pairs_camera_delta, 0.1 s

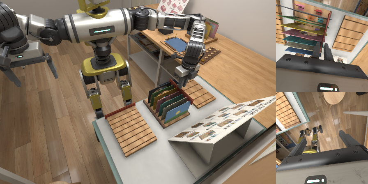R -359 -48 526, -2 68 73, -92 27 -27, 110. L 225 -35 755, -2 68 73, 87 -35 35, 14. Base. Camera 700, 2 -68 -73

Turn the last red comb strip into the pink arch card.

R: position x=+0 y=+0 z=+0 | L: position x=-13 y=-7 z=-11 rotation rx=-0.1 ry=+2.9 rz=+3.2 | base forward=+0 left=+0 turn_left=+0.0
